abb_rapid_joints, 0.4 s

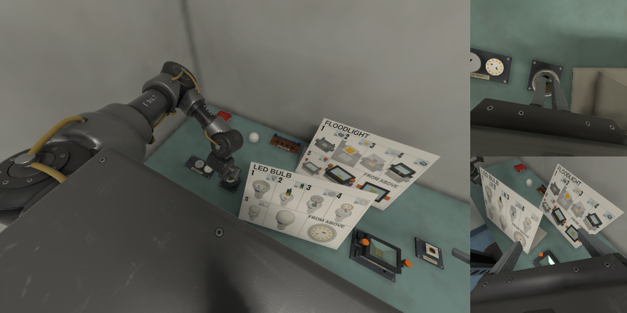R joints -26 71 49 129 -71 16 -123, 395 -417 372, 50 57 -65, 85 -48 23, 110. L joints 78 26 -122 127 -67 -48 8, 387 205 101, 30 0 -95, 0 -100 0, 13. Torso joints 871. Base. Head 29 57. Camera 111 33 753, 47 26 -84, 48 -88 0
T_ROB_R: MoveAbsJ [-26.2,70.7,49.4,128.7,-70.7,16.1,-122.7], vmax, fine, tool0;
T_ROB_R: g_MoveTo 110.0;
T_ROB_L: MoveAbsJ [78.1,26.1,-122.2,126.7,-67.3,-47.9,8.3], vmax, fine, tool0;
T_ROB_L: g_MoveTo 12.8;
Set_torso [871.0];
Set_base [0.0,0.0,0.0];
Set_head [28.6,57.3];

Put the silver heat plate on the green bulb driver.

T_ROB_R: MoveAbsJ [-26.2,70.7,49.5,129.0,-70.7,16.0,-122.4], vmax, fine, tool0;
T_ROB_L: MoveAbsJ [80.1,35.7,-122.4,129.2,-66.4,-46.6,9.7], vmax, fine, tool0;
T_ROB_L: g_MoveTo 52.8;
